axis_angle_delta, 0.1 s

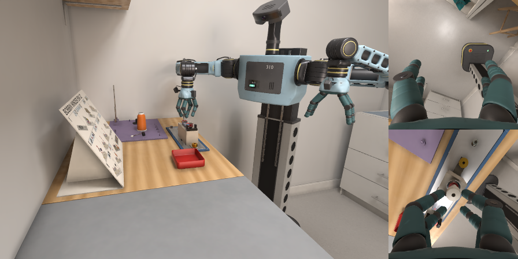R 373 -257 131, 0 0 -100, -100 -5 0, 29, tips 18 -23 131, 19 22 131, -19 21 131, -19 -21 131. L 285 360 219, 0 0 -100, 0 -100 0, 112, tips 19 66 131, 19 -66 131, -19 -66 131, -19 66 131. Base. Camera 1187 594 406, -68 -67 -29, -70 71 2

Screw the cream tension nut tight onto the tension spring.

right position: -1.1 -0.5 0.0; rotation: 0.00 0.00 1.00 39.0; gripper: 3.0; thumb: 0.0 0.0 0.0; index: 0.0 0.1 0.0; middle: 0.0 0.1 0.0; ring: 0.0 -0.1 0.0
left position: 0.0 0.0 0.0; rotation: -0.20 -0.98 0.09 0.1
base: 0.0 0.0 0.0
